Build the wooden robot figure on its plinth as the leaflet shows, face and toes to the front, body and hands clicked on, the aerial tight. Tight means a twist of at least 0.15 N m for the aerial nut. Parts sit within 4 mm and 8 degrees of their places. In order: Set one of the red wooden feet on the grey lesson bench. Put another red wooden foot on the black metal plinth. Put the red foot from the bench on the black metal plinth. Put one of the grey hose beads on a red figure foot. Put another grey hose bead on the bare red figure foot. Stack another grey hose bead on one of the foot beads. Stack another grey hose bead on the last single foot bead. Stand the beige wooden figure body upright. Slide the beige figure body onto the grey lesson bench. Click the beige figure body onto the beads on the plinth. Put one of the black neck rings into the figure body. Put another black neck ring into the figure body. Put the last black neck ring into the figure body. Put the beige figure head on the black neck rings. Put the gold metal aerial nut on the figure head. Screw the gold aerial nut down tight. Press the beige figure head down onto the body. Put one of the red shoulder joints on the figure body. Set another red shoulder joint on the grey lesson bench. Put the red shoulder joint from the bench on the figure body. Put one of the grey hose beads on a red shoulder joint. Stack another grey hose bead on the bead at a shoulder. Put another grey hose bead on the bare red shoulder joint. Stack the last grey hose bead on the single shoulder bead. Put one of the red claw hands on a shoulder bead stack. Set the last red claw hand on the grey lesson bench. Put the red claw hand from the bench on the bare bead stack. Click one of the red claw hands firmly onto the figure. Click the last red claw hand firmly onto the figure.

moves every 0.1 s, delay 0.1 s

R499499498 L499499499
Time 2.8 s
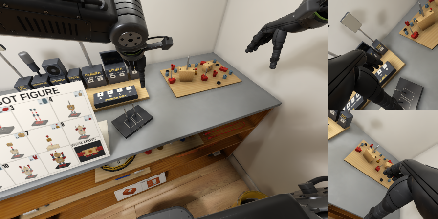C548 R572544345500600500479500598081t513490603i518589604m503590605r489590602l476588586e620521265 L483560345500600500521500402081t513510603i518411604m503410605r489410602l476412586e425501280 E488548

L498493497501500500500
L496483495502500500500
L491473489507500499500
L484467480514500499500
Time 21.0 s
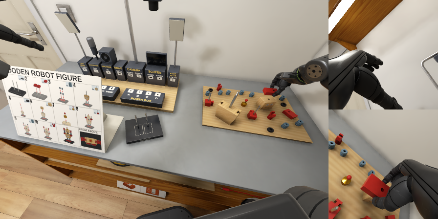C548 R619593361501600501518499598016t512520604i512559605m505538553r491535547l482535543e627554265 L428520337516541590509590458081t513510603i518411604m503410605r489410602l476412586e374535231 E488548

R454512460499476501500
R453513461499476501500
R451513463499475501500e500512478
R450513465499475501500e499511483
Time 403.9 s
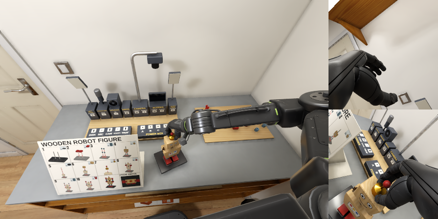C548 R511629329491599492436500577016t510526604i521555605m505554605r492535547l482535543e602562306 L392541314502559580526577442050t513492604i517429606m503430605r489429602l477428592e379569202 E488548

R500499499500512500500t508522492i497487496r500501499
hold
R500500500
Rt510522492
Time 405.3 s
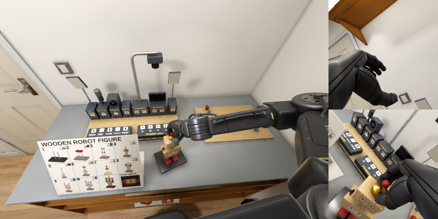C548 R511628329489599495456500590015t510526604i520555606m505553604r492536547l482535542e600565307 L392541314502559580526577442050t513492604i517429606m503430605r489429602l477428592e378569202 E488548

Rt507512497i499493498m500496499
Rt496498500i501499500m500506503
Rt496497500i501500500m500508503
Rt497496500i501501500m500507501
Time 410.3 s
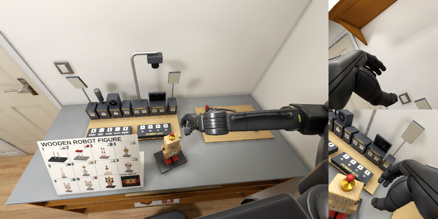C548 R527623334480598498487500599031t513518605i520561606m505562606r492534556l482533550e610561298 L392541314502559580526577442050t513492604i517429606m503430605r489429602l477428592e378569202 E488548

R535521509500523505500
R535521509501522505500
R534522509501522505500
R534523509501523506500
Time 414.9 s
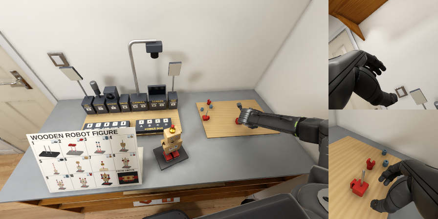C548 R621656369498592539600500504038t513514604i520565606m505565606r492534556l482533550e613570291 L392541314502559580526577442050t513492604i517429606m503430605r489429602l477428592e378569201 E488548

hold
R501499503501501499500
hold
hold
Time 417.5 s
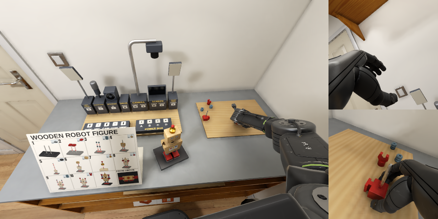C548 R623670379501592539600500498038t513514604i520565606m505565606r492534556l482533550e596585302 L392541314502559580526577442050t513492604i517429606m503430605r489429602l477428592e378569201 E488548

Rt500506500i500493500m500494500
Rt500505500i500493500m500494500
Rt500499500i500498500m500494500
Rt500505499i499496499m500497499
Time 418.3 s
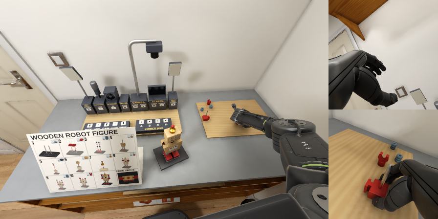C548 R623670379501592539600500498025t512520604i520557605m506557605r492534554l482533548e596585302 L392541314502559580526577442050t513492604i517429606m503430605r489429602l477428592e378569201 E488548

R493480496500496500500r500500498
R483478491500490500500r500500498l501500498
R473480487500484500500r500500498l500500498
R466482483500479500500
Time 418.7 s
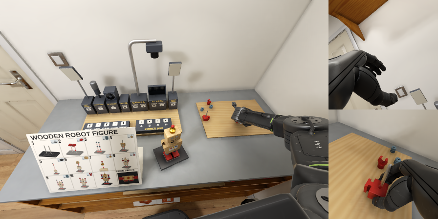C548 R620664377499592539600499504024t512520604i520557605m505557605r492534551l483533546e601579300 L392541314502559580526577442050t513492604i517429606m503430605r489429602l477428592e378569201 E488548

R462484482500477501500r500500498l500500498
R460484482500475501500
R460485482500475501500
R460484483500475500500r500501498l500501499
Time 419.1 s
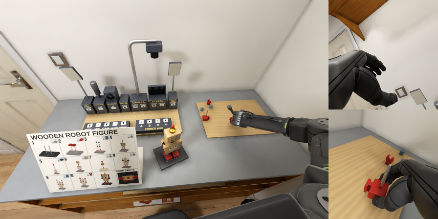C548 R607659372489592538596499530024t512520604i520557605m505557605r492534549l483533544e610573294 L392541314502559580526577442050t513492604i517429606m503430605r489429602l477428592e378569201 E488548

R460485483500475500500
R460484483500475501500e511486490
R460484482500475501500
R460484482500475501500r499501499l500501500
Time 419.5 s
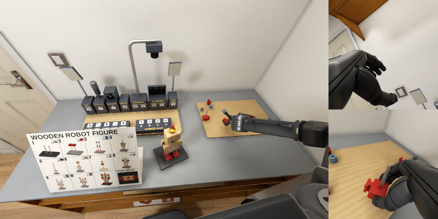C548 R594654367479592533584499555024t512520604i520557605m505557605r492534548l482534543e615569289 L392541314502559580526577442050t513492604i517429606m503430605r489429602l477428592e378569201 E488548

R460485482500475501500
R460485483500475500500
R460484483500475500500
R460484483500475500500
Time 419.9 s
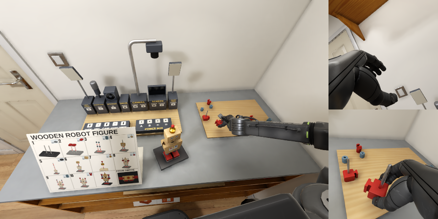C548 R580649361471592526565499576024t512520604i520557605m505557605r491535547l482535543e618565286 L392541314502559580526577442050t513492604i517429606m503430605r489429602l477428592e378569202 E488548

R460484483500475501500
R460485483500475501500
R460485483500476501500
R460485483500476501500
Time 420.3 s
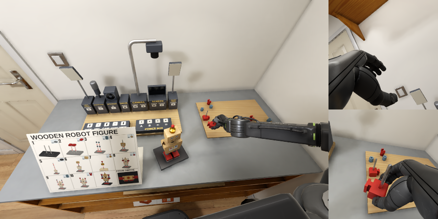C548 R567644355465592517542499591024t512520604i520557605m505557605r491535547l482535543e619564284 L392541314502559580526577442050t513492604i517429606m503430605r489429602l477428592e378569202 E488548

R460484483500476501500
R460484483500475501500
R460484483500475500500
R460485483500475500500e496495509
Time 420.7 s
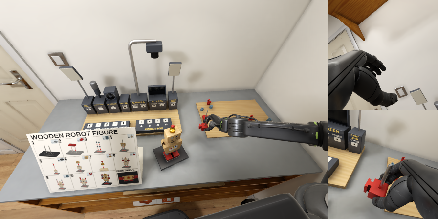C548 R554640350461592506516500599024t512520604i520557605m505557605r491535547l482535543e619563284 L392541314502559580526577442050t513492604i517429606m503430605r489429602l477428592e378569202 E488548

R460485483500476500500e494495512
R459484483500476501500e493493514
R460485483500476501500e493494514
R461485484500476501500
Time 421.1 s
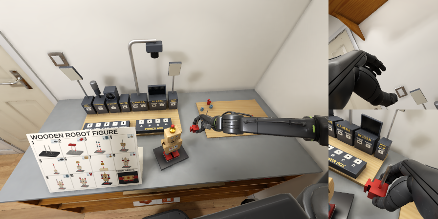C548 R540635344461592496488499599024t512520604i520557605m505557605r491535547l482535543e618561287 L392541314502559580526577442050t513492604i517429606m503430605r489429602l477428592e378569202 E488548

R465487485500478501500
R471488488500482500500
R480492491500488500500
hold
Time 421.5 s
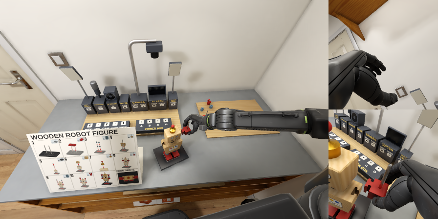C548 R529630339463592487465499594024t512520604i520557605m505557605r491535547l482535543e615559292 L392541314502559580526577442050t513492604i517429606m503430605r489429602l477428592e378569202 E488548

R496498497
hold
hold
hold
R499501493499501500500
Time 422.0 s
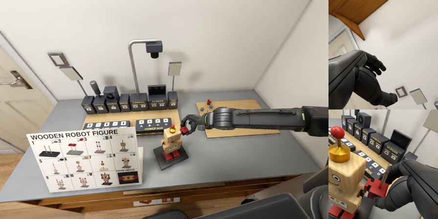C548 R527630339464592485461499592024t512520604i520557605m505557605r491535547l482535543e614559294 L392541314502559580526577442050t513492604i517429606m503430605r489429602l477428592e378569201 E488548

R497502488498502500500
R497504488498502500500
R499505493
R500505497499501500500
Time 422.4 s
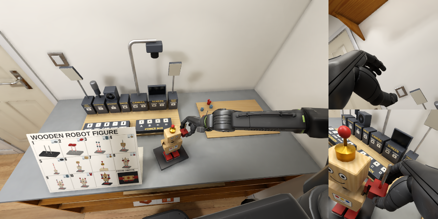C548 R526630336463592485463501593024t512520604i520557605m505557605r491535547l482535543e614560293 L392541314502559580526577442050t513492604i517429606m503430605r489429602l477428592e378569201 E488548

R501505499
R500505499
R500506499
R500506499
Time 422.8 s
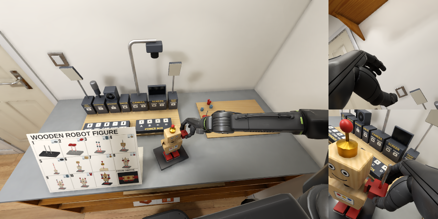C548 R526632336463592484464502593024t512520604i520557605m505557605r491535547l482535543e614561294 L392541314502559580526577442050t513492604i517429606m503430605r489429602l477428592e378569202 E488548

R501505499
R501503499t504525491m500490496r500501500
hold
hold
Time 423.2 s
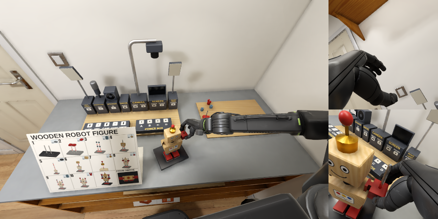C548 R526634336463592484464502593024t513520604i520557605m505557605r491535547l482535543e613562294 L392541314502559580526577442050t513492604i517429606m503430605r489429602l477428592e378569201 E488548

hold
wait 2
R501500498
hold
hold
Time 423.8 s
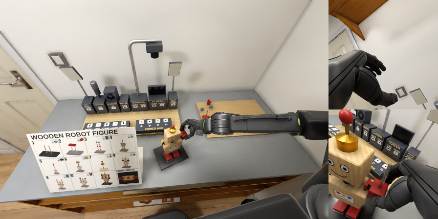C548 R526634336463592484464502593024t513520604i521557605m506557605r491536547l482535543e613562294 L392541314502559580526577442050t513492604i517429606m503430605r489429602l477428592e378569201 E488548

hold
R500504499
R500509498
R500513498
R500513498
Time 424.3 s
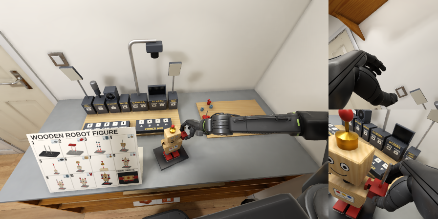C548 R526636335463592484464502593024t513520604i521557605m506558605r491536547l482535543e613562294 L392541314502559580526577442050t513492604i517429606m503430605r489429602l477428592e378569201 E488548

R500510498
hold
hold
Rt502523492i497485496m499489496
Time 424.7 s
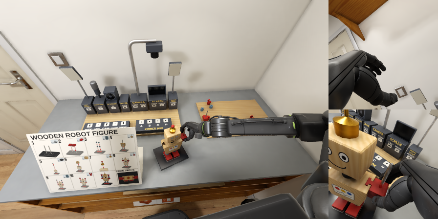C548 R526639335463592484464502593024t513521604i521557605m506558605r491536547l482535543e612564294 L392541314502559580526577442050t513492604i517429606m503430605r489429602l477428592e378569201 E488548

hold
hold
Rt501512497i500492498m500494498
Rt501500500i501500500m501500500
Rt501499500i501501500m500501500
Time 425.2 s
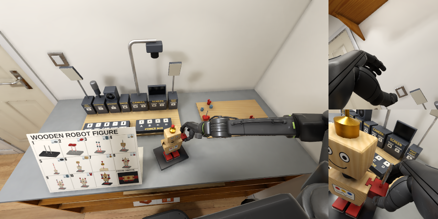C548 R526639335463592484464502593025t513521604i520558606m505558605r491536547l482535543e612564294 L392541314502559580526577442050t513492604i517429606m503430605r489429602l477428592e379569201 E488548

Rt500499500i500501500m500501500
R500500499t500498500i500502500m500501500
Rt500497500i500502500m500502500
Rt500496500i500504499m500504499r500500501l500500501
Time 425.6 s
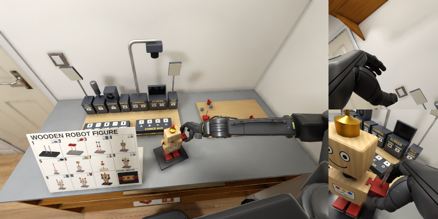C548 R526639335463592484464502593030t513518604i520561606m506561606r491536547l482535543e612564295 L392541314502559580526577442050t513492604i517429606m503430605r489429602l477428592e378569201 E488548

Ri499503499r500497503l500498504
Rt500499500i499501500m500501500r500498505l500499503
Rr500499503
R501495499r500500502l500500501
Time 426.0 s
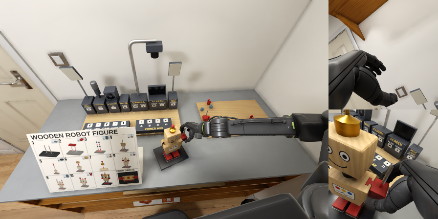C548 R526639335463592484464502593036t513515604i520564605m505564605r492534551l482533546e612564295 L392541314502559580526577442050t513492604i517429606m503430605r489429602l477428592e378569202 E488548

R501488499r500500502l500500501
R502478500l500500501
R505470503500501500500r500500502l500500501
R514473511500505500500r500500502l501500501
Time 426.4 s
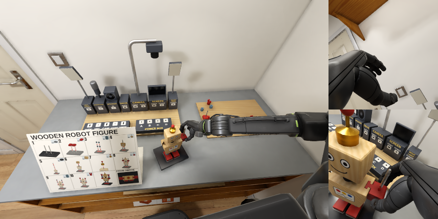C548 R526635335463592484464502593035t513515604i520563606m505563605r492534553l481534547e613563294 L392541314502559580526577442050t513492604i517429606m503430605r489429602l477428592e378569201 E488548

R527488522501511500500l501500501
R538505531501517500500l500500501
R544517536501521500500r500500501l500500501e504503493
R545522537501522500500e502505496
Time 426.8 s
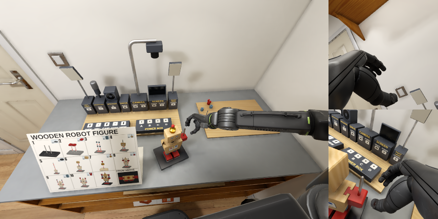C548 R535632343462592489476501597035t513515604i520563606m505563605r492534555l482533549e616560291 L392541314502559580526577442050t513492604i517429606m503430605r489429602l477428592e378569202 E488548

R544523536501522500500e500505499
R539521531501519499500l500500501
R531516525501516499500
R521511517501511499500
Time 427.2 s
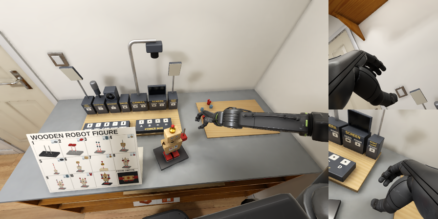C548 R548639355460592499499501600035t513516604i520563606m505563605r492534556l482533550e616561289 L392541314502559580526577442050t513492604i517429606m503430605r489429602l477428592e378569201 E488548

Rl501499500
hold
hold
hold
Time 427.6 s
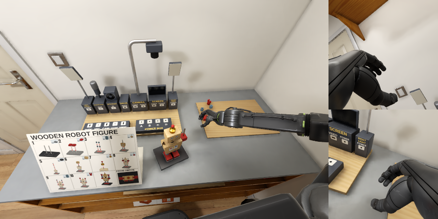C548 R552641358461592502506500600035t513515604i520563606m505563605r492534556l482533550e616563290 L392541314502559580526577442050t513492604i517429606m503430605r489429602l477428592e378569201 E488548

B500499501
B498493504
B496480510
B493466517
B491453523
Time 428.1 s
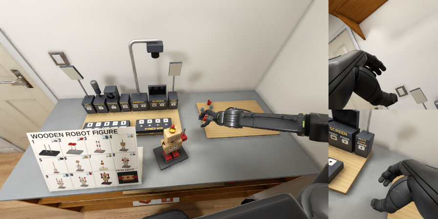C548 R553641358462592503506500600035t513515604i520563606m505563605r492534556l482533550e618563290 L392542314502559580526577442050t513492604i517429606m503430605r489429602l477428592e381569201 E488548

B489445526
B489441529
B489442529
B490447526
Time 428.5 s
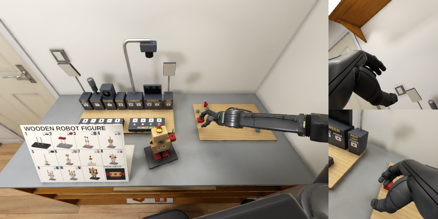C548 R553641359461592503507500600035t513515604i520563606m505563605r492534556l482533550e615563290 L392541314502559580525578442050t513492604i517429606m503430605r489429602l477428592e378569202 E488548

B491456522
B494469516
B497483509
hold
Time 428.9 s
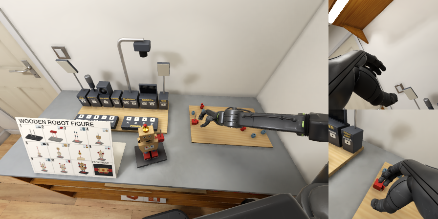C548 R551642359461592502506500600035t513515604i520563606m505563605r492534556l482533550e614563290 L391541314502559580525578442050t513492604i517429606m503430605r489429602l477428592e377569201 E488548

hold
hold
hold
hold
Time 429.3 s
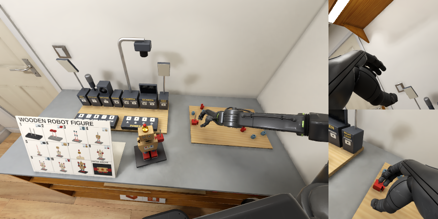C548 R552641358461592503506500600035t513515604i520563606m505563605r492534556l482533550e616563290 L391542314502559580526577442050t513492604i517429606m503430605r489429602l477428592e379569201 E488548

hold
hold
hold
hold
